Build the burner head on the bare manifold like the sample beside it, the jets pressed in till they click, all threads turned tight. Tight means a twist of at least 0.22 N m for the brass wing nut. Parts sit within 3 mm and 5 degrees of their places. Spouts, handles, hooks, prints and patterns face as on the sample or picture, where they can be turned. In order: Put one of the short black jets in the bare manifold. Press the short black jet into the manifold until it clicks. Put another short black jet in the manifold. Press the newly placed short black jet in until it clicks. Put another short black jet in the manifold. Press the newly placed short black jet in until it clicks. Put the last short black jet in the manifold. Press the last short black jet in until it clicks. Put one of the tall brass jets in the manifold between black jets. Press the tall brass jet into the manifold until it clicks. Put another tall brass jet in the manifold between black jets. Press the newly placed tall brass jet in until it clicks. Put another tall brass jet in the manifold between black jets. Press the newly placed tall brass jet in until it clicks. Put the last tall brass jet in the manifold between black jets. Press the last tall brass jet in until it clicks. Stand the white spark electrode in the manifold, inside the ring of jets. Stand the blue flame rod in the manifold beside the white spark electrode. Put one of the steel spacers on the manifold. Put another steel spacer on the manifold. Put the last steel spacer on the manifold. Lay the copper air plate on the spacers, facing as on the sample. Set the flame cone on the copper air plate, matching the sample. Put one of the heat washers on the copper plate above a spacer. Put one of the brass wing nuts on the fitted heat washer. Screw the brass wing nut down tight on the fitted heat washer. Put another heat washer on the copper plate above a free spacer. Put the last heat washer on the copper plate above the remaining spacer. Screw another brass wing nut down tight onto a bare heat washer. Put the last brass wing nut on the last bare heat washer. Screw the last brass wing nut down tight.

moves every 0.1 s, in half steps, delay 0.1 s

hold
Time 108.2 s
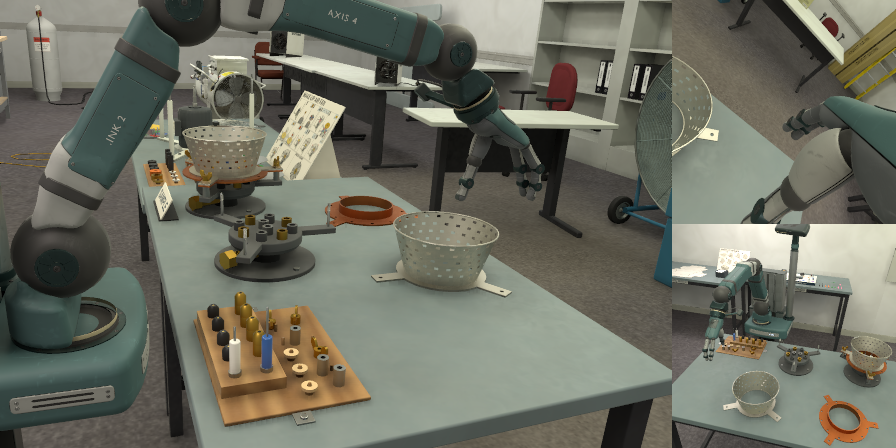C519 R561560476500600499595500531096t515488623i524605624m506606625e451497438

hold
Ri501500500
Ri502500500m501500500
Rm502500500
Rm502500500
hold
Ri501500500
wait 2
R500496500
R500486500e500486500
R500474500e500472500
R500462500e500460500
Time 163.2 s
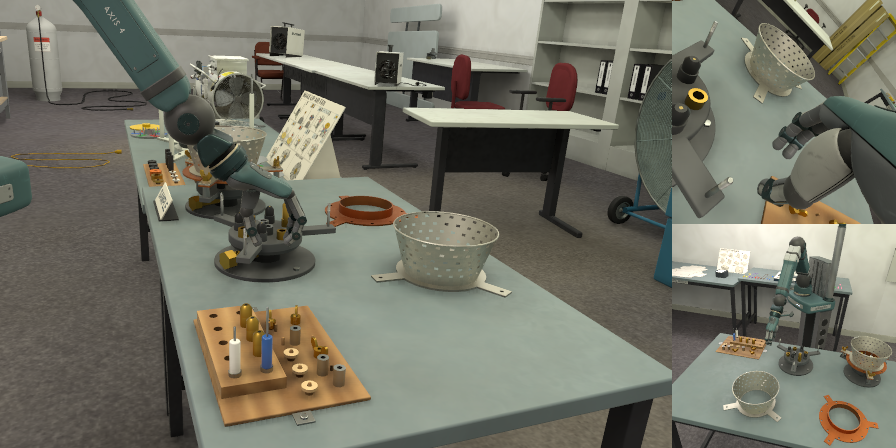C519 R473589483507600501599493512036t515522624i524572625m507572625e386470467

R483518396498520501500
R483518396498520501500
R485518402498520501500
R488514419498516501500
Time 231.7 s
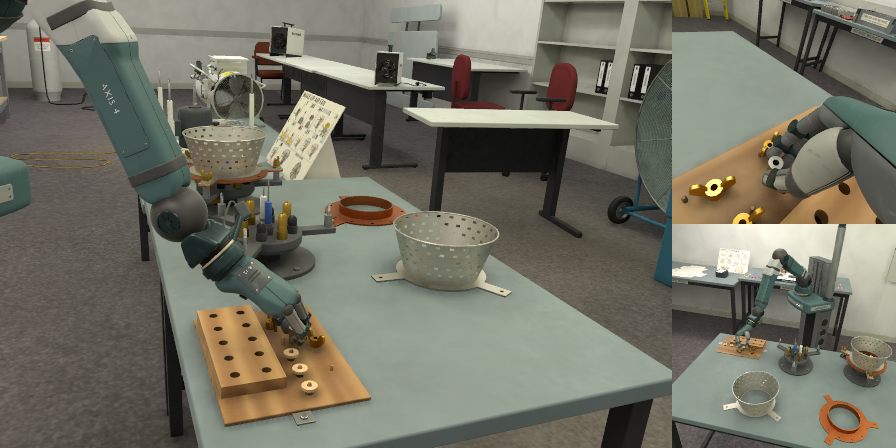C519 R486608447531588537575501434010t515532625i524558626m506556626e402488451

Rt501514496i499495498m500497497
Rt500510497m500497498
Rt500509497i499495498m500495497
R500496500
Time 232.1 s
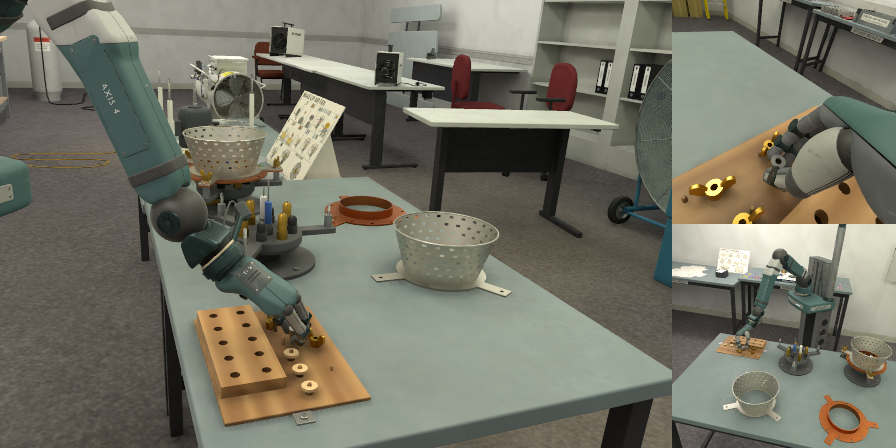C519 R486608447531588537575501434008t516535624i524557625m506558625e402488451

R500478503
R496458508500498500500
R484442529500494500500
R472436550500492500500
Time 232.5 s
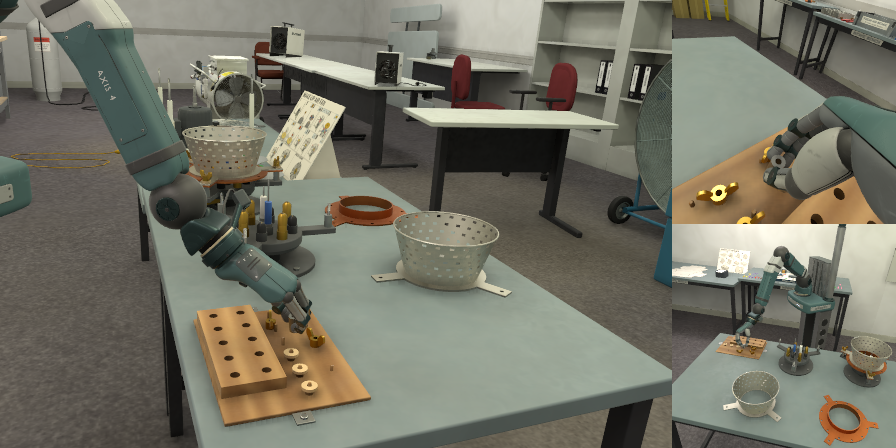C519 R484601450531588537576501435008t516534624i524557625m507557625e397482453

R464442569500488500500t500510497i499495499m499494498
R459452580500486500500t500511497
R457460586500484500500t500512496i499494498
R456466589501482502500m500493497
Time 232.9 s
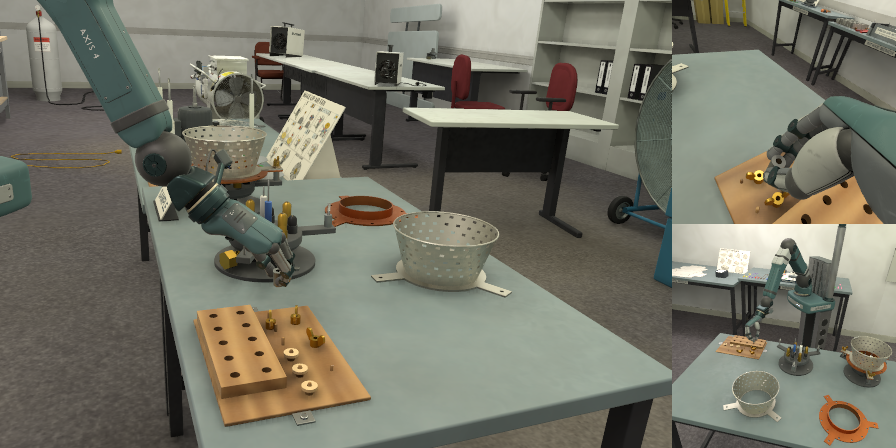C519 R476590465527588540582500443007t516535624i524557626m506557626e388471460

R455468590501482502500i498494498
R455470590501482502500
R455470590500480500500
R458472585500482500500
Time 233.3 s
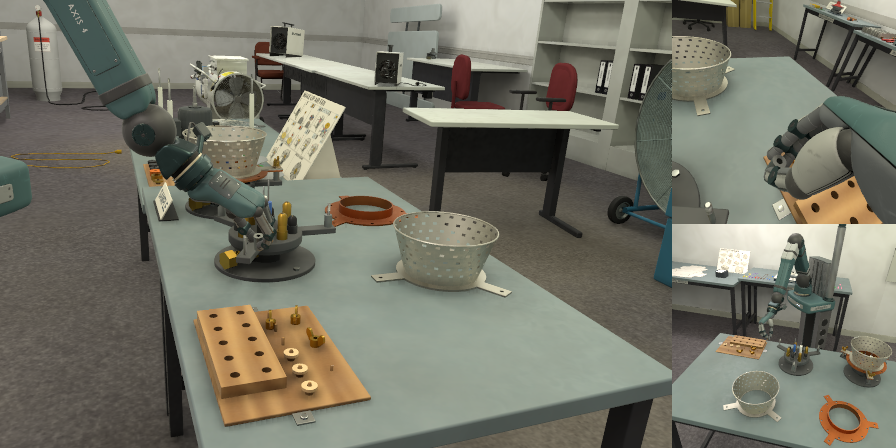C519 R466583484521588543589501455007t515535624i524557626m506557626e380465466

R467478569500484500500
R476484552501488502500
R487492529
hold
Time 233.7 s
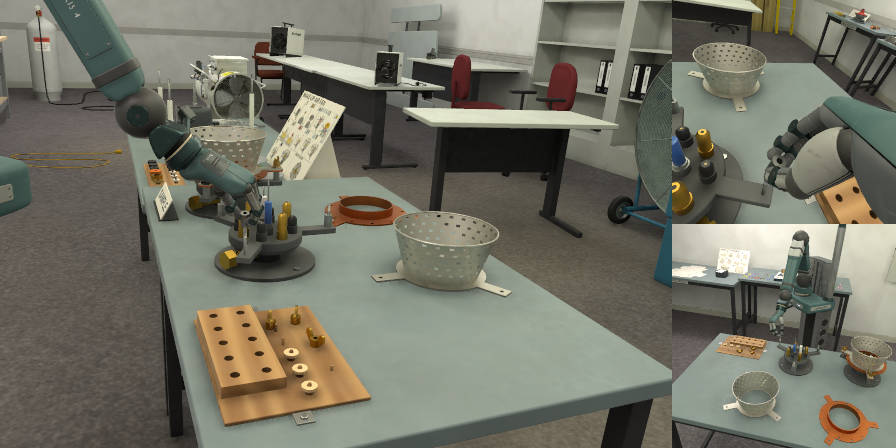C519 R460580494517588545593501462007t515535624i524557626m506557626e375462470

hold
hold
hold
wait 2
R500502500493494498500
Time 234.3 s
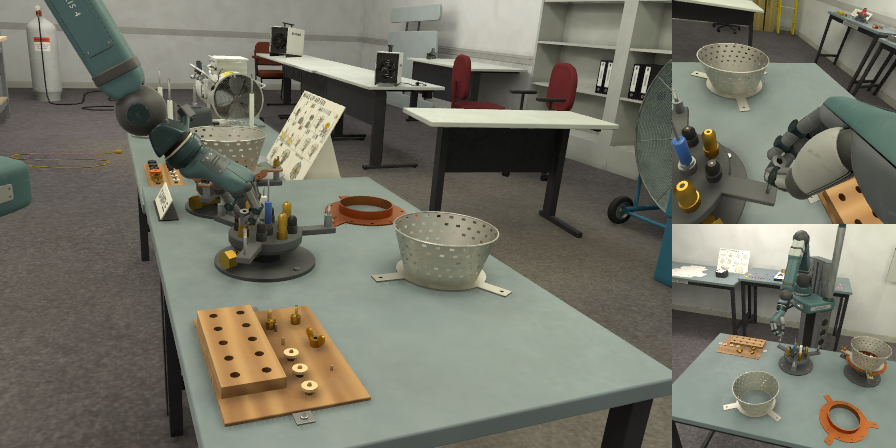C519 R460580495517588545593501463007t515535624i524557626m506557626e375462470

R501502502484482495500
R501504502482482496500
R501508502490490497500
R500512500496494498500
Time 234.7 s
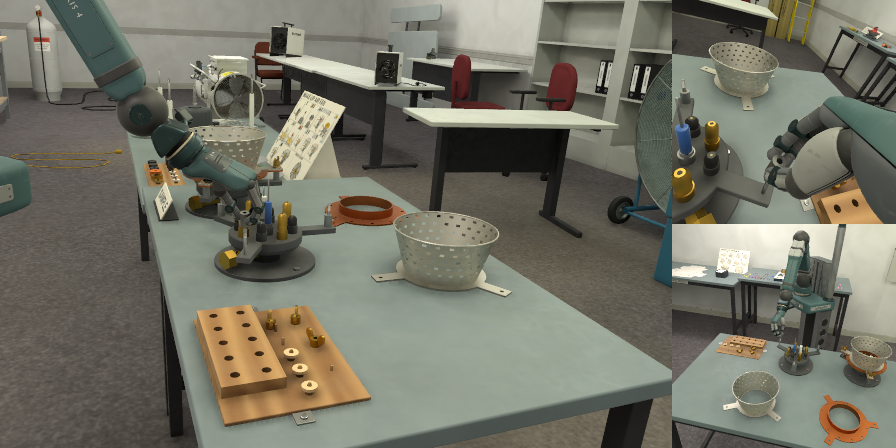C519 R461581495515591538596496472007t515535624i524557626m506557626e376463470

R500512503494492499500
R498510504489486498500
R499510506482480496500
R501508504484482495500
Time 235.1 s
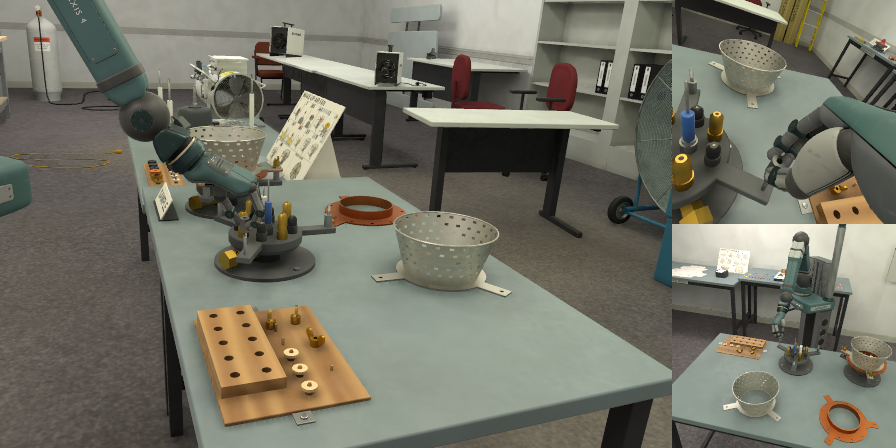C519 R460583495514594531598492482007t515535624i524557626m506557626e377464471

R500502503490490497500t500511497m499492496
hold
hold
R500500500
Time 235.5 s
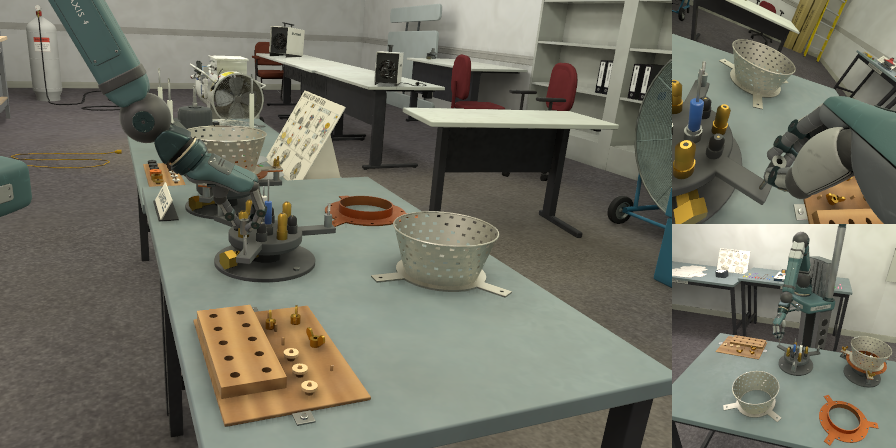C519 R460584496513595528599490487007t515535624i524557626m506557626e378464471

R500510500
R500528500
R500542500
R500544500
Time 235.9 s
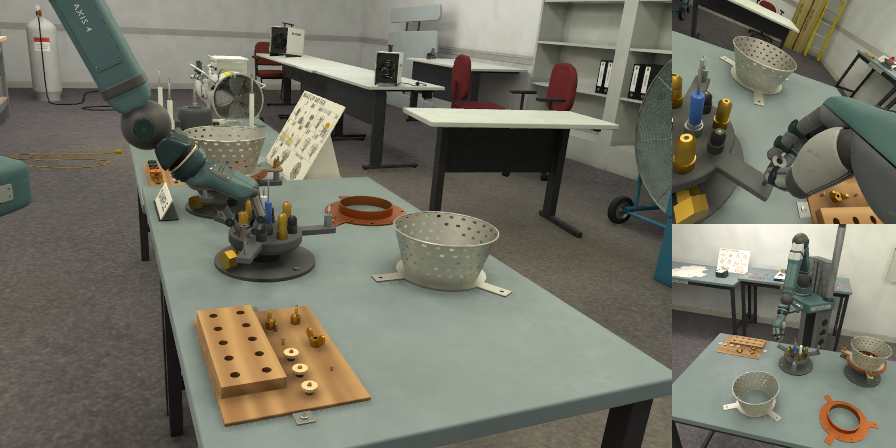C519 R461589496513595528599490487007t515535624i524557626m505557625e381467472

R499534498
R499516498
hold
hold
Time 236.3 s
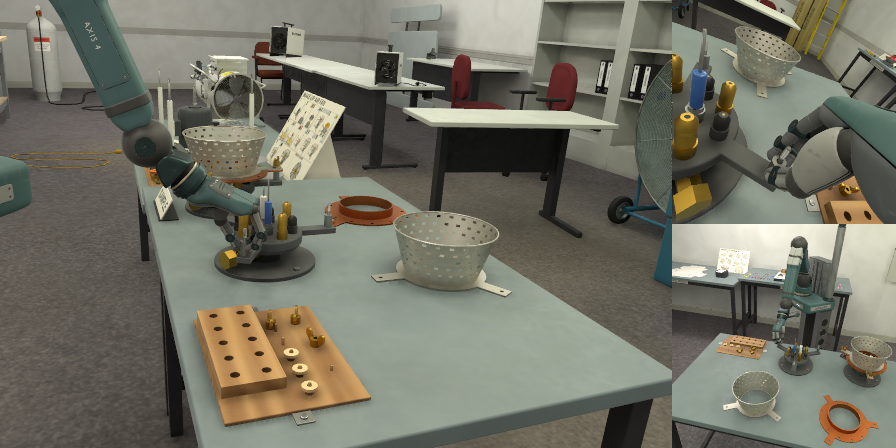C519 R460593495513595528599490487007t515535624i524557626m505557626e385469472

R500502500t500508497i499495498m500494497
Rt500503499i500498499m500498499
Rt500499500i500501500m500501500
R500494500t500497500i500503500m500503500
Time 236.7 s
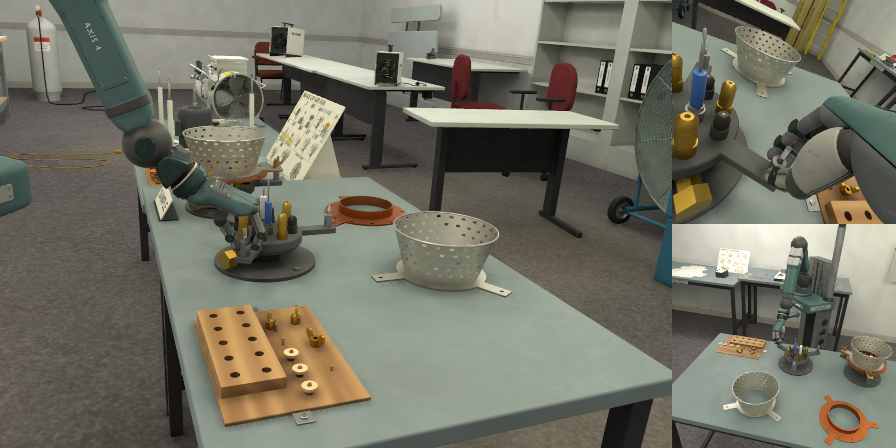C519 R461594495513595528599490487008t515534624i524557626m505558626e385469473

R500474500
R500452500
R503426498497498500500t500501500i500502500m500502500
R512410493494496502500t500501500
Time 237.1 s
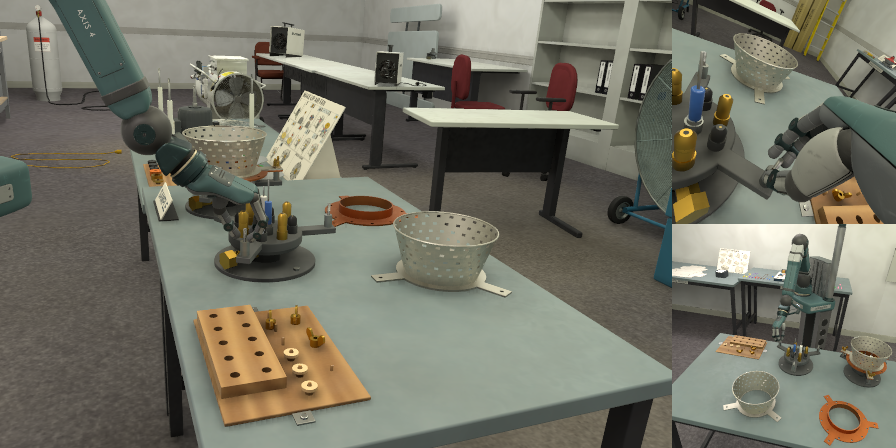C519 R461584495513595528599490488013t515532624i524560625m505560625e378464471

R531412485485490503500m501501500
R545424477476482505500
R553440474472478506500
R556452471473476507500
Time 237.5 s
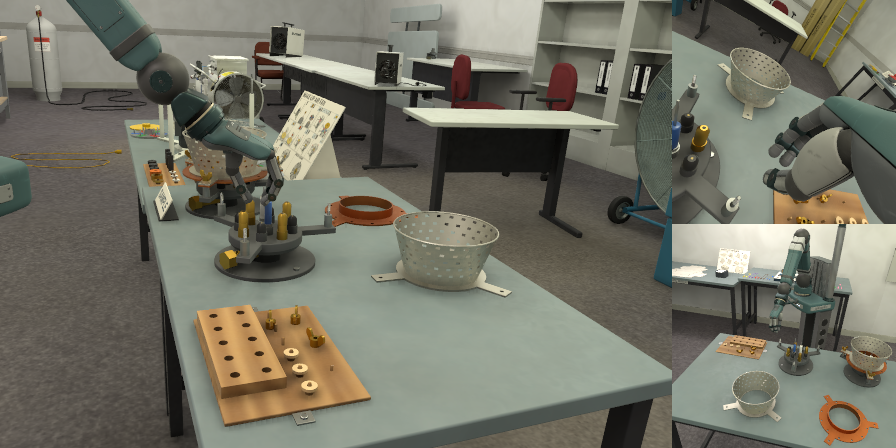C519 R469568491508599514600492500013t515533624i524561625m506561625e371460468

R556458471473476507500
R556460471473476507500
R555460470475476506500
R551464472478476507500
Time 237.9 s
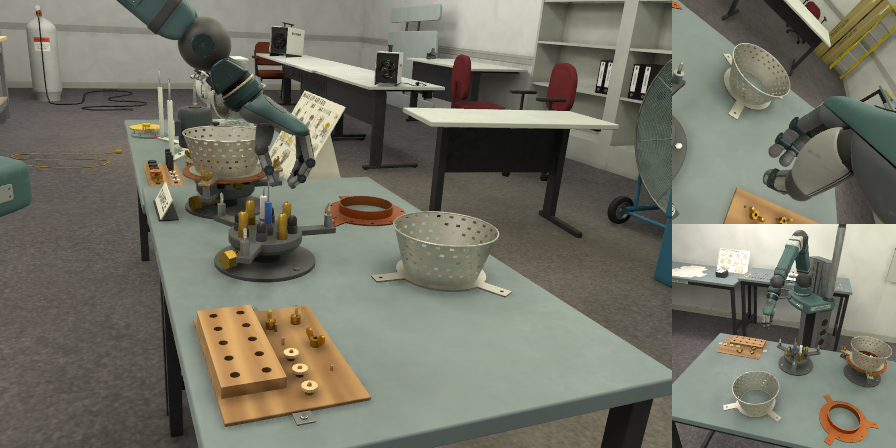C519 R481559484501600495598500519013t515533624i524561625m506561625e376463467

R541470478482480506500
R528480484486486505500
R516488491494492502500
R505496496
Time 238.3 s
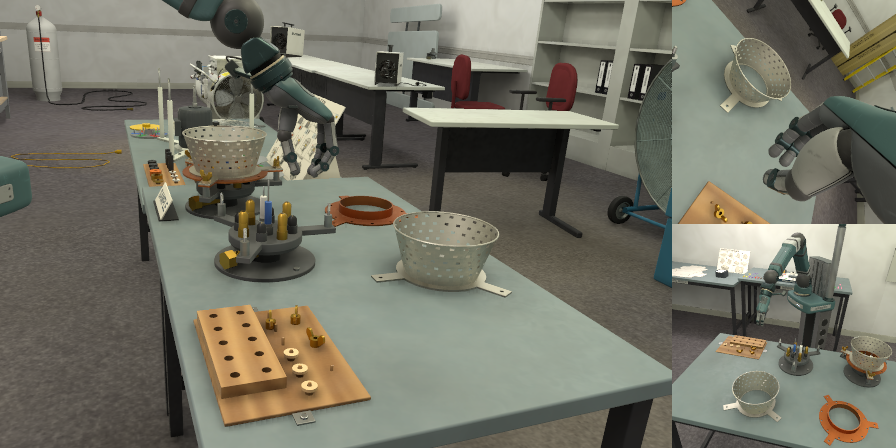C519 R487554480499599485595506530013t515533624i524561625m506561625e381466467

hold
R499500498500500500500
hold
R500500500
hold
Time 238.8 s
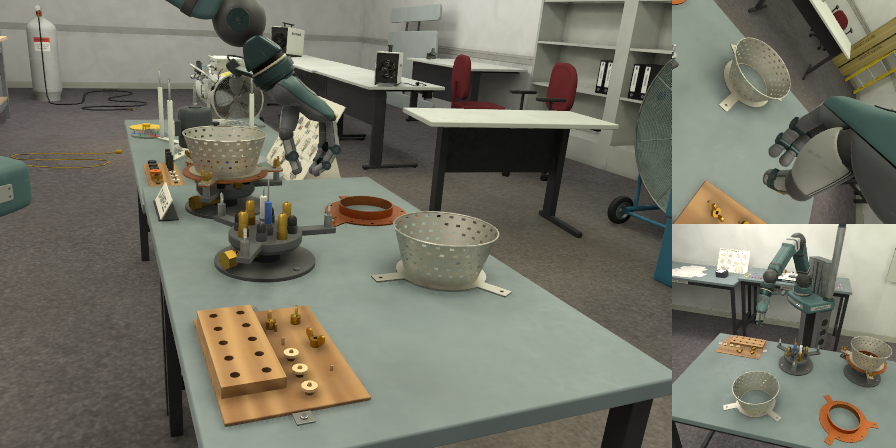C519 R487554480499599485595506530013t515533624i524561625m506561625e381466467

B500500505
B500500513
B500500522
R500500503 B500500531
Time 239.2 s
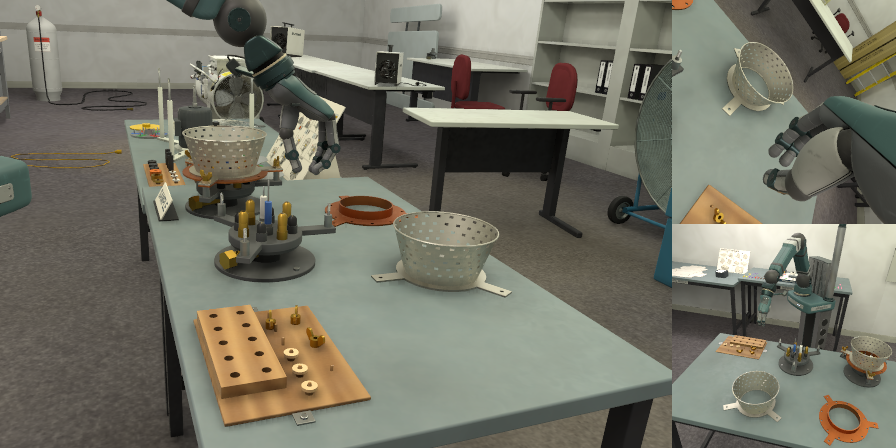C519 R487554486499599485594506533013t515533624i524561625m506561625e381466469

B500500540
B500500548
B500500555
R498500501 B500500561
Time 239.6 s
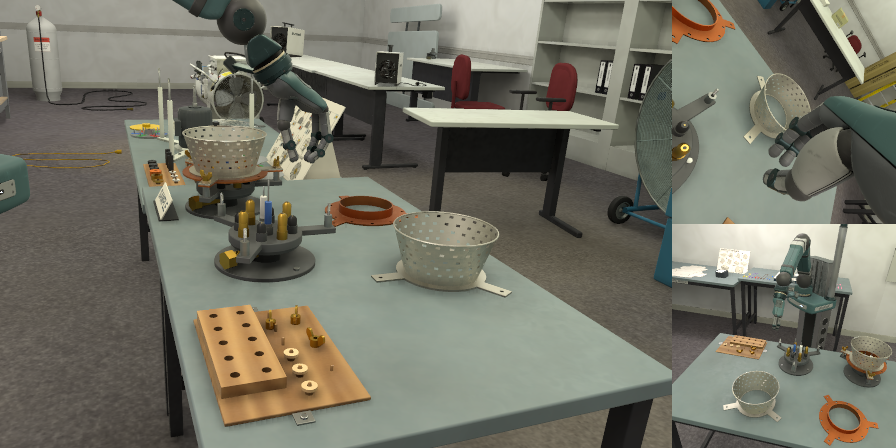C519 R483554509501599485589506546013t515533624i524561625m506561625e380466477

B500500568
B500500573
R500498500 B500500577
B500500580
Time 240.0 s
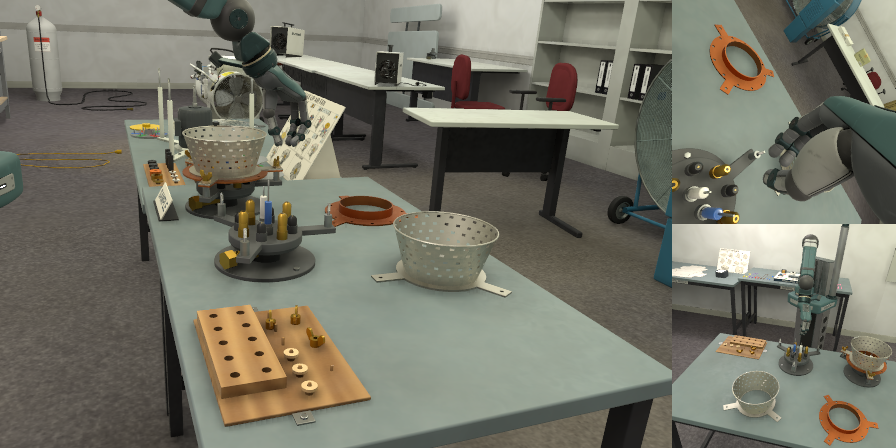C519 R470554543504599486577506564013t515533624i524561625m506561625e377466490

B500500582
R498500501 B500500582
B500500583
B500500582
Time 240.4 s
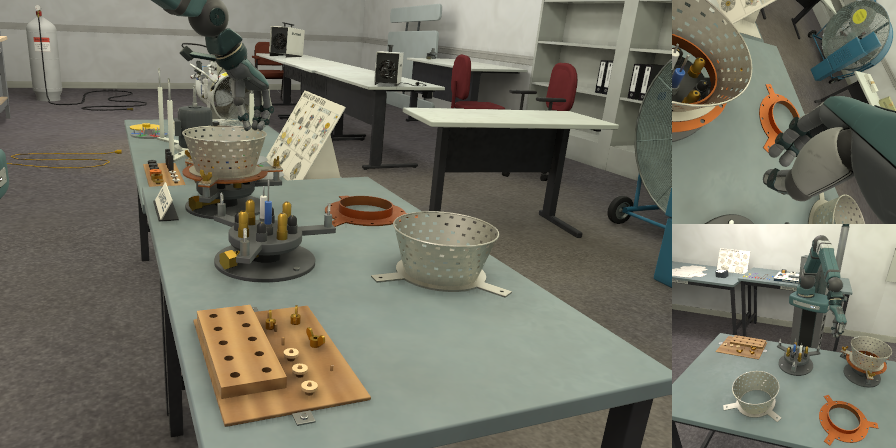C519 R448554578508599487559506581013t515533624i524561625m506561625e370466504

B500500580
B500500577
B500500574
B500500568
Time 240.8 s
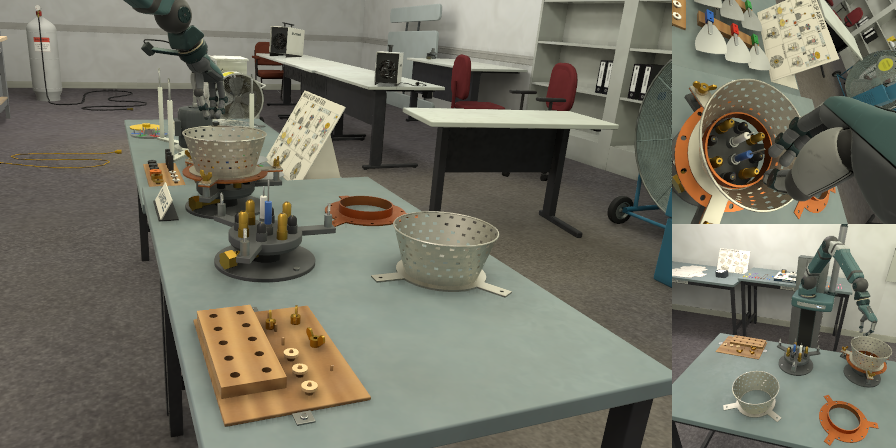C519 R419554605510599490539506592013t515533624i524561625m506561625e360466515

B500500562
R502500499 B500500555
B500500548
B500500540
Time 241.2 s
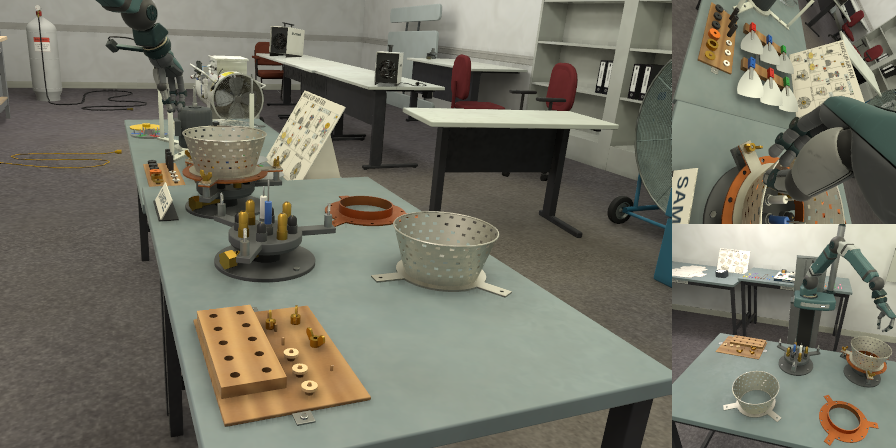C519 R394554620512599491523506597013t515533624i524561625m506561625e352466521

B500500532
R502500499 B500500523
B500500514
R502500499 B501500505
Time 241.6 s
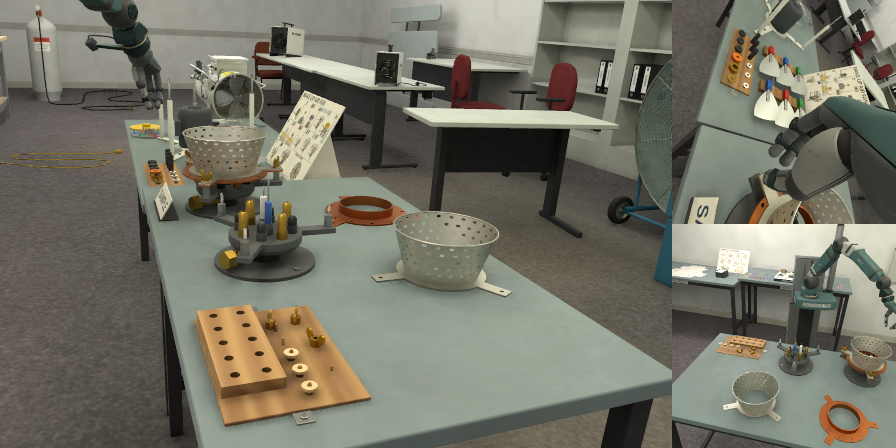C519 R383554625513599492515506599013t515533624i524561625m506561625e348466524

B508500501
B521500499
B535500500
B546500500
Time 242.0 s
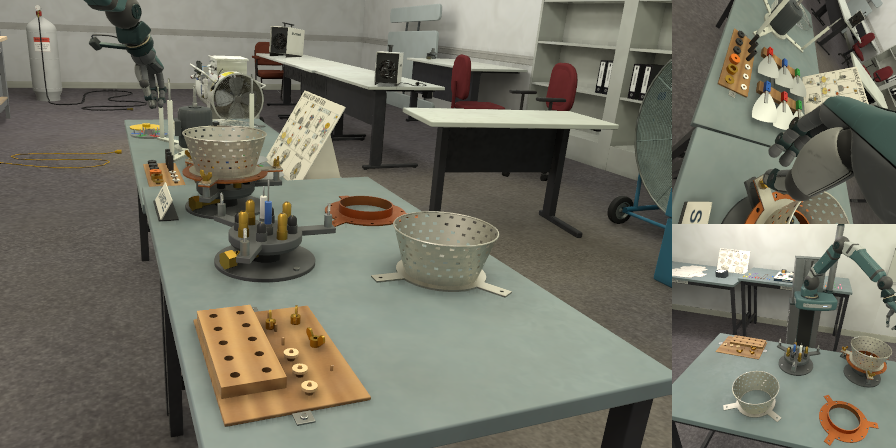C519 R389554629513599493515505599013t515533624i524561625m506561625e354466528

B555500500
B560500500
R503500500 B562500500
B561500500
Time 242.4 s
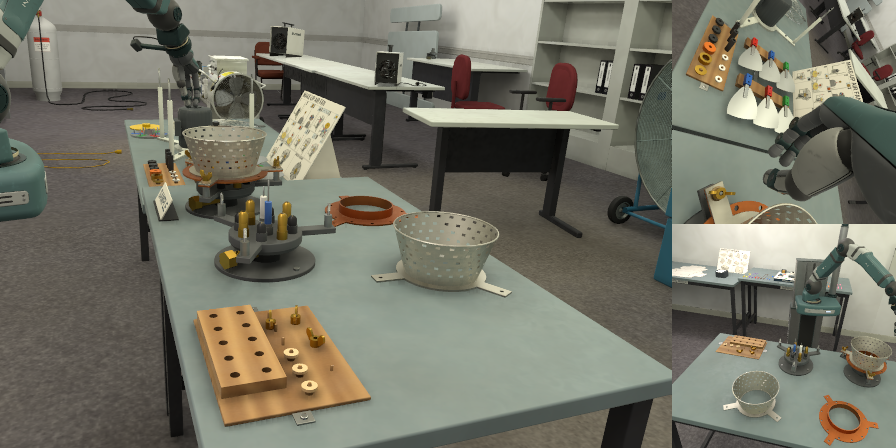C519 R410554644513599492515506599013t515533624i524561625m506561625e375466542

B555500500
B547500500
B536500500
B524500500
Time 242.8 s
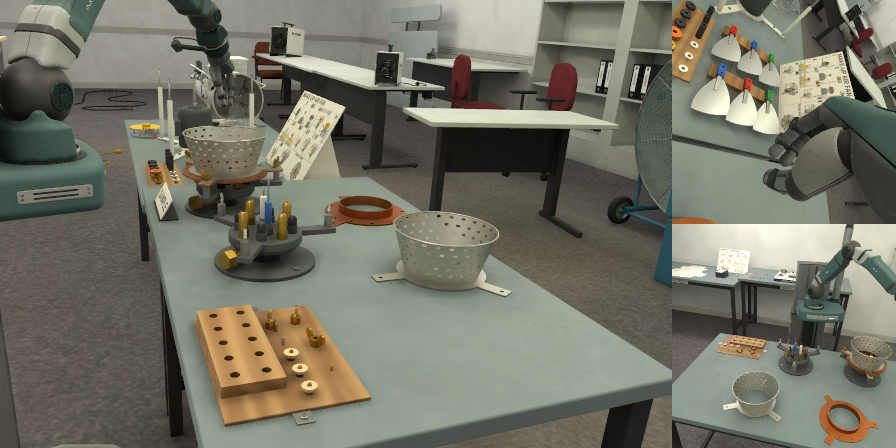C519 R428554655513599492515506599013t515533624i524561625m506561625e392466554

hold
hold
hold
R506504501498494497500 B501500500
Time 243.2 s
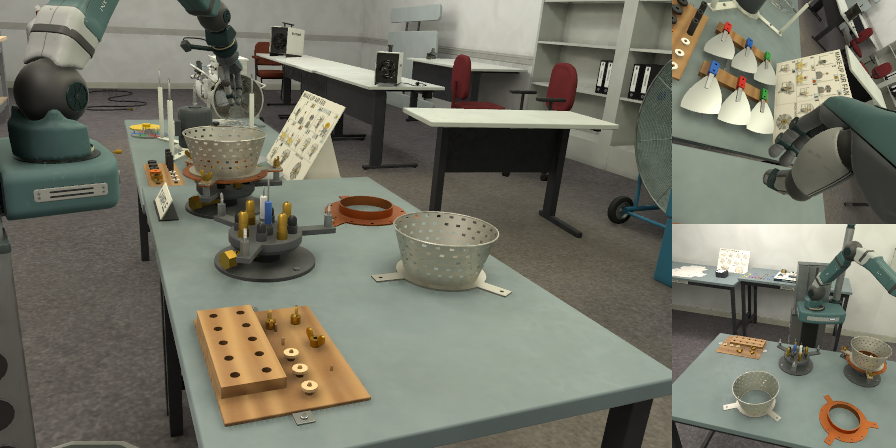C519 R429554656513599492515506599013t515533624i524561625m506561625e394466555

R516510505492486493500
R520514507487480489500
R524516505483474487500
R528520504482470486500
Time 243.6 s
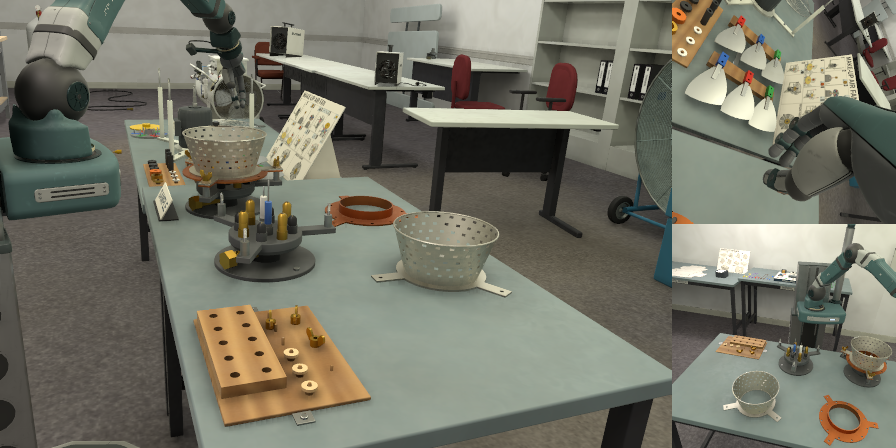C519 R434557657522597486502514599013t515533624i524561625m506561625e397469559

R531522505482470486500
R531522502483470487500
R529520499483470487500
R529520496483470487500
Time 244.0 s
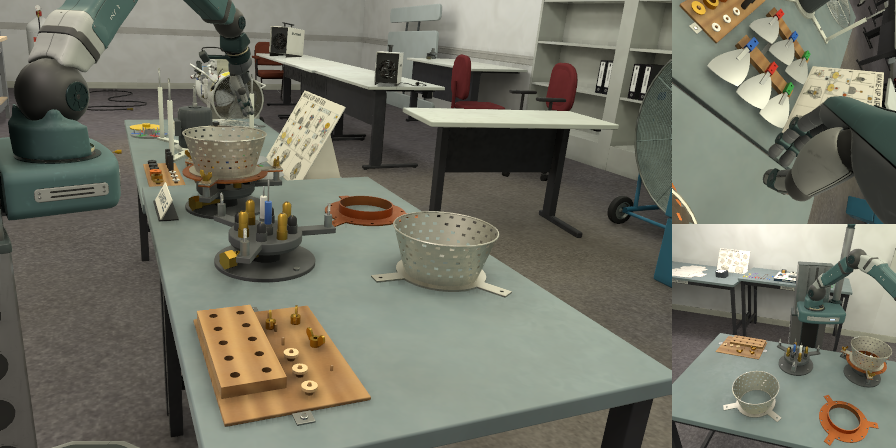C519 R441561658535592481482527595013t515533624i524561625m506561625e400474564

R532522493483468490500
R534522492483468490500
R534522490483468490500
R535520484484468492500
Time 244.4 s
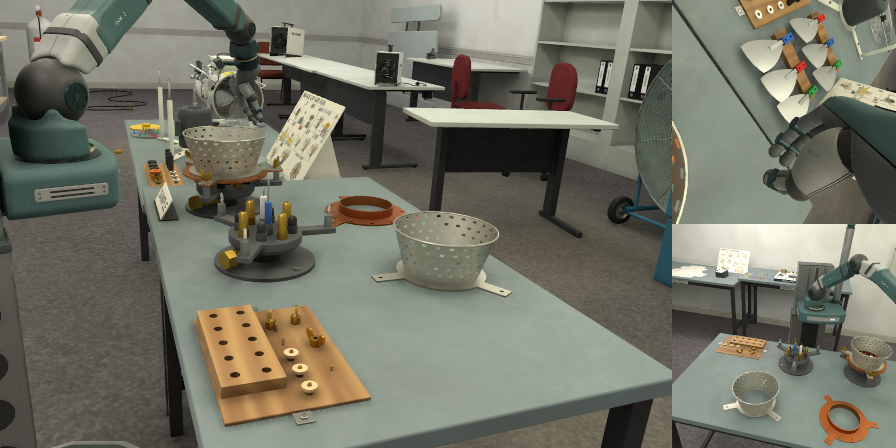C519 R447565657545587479465539585013t515533624i524561625m506561625e403478567

R536520481484468492500
R536520478482468493500
R537520476484468495500
R540518473484466495500
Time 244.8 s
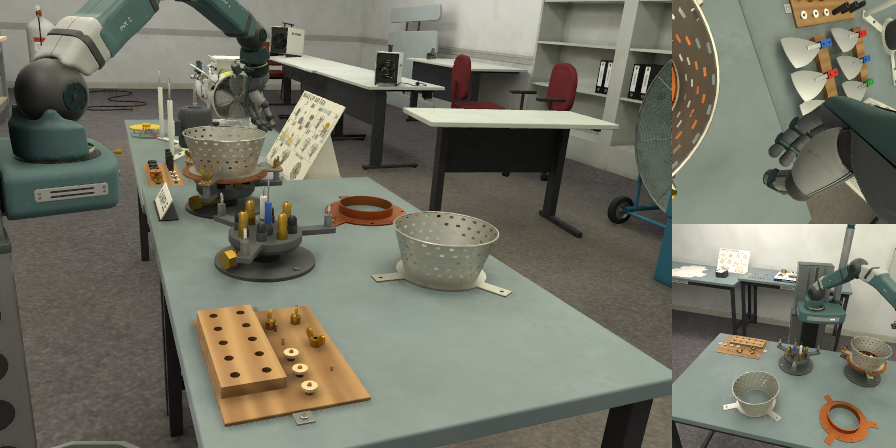C519 R456570652556581481447552567013t515533624i524561625m506561625e408483570

R542518469485466496500
R542516466485468496500
R543516464484466499500
R545514460483466500500
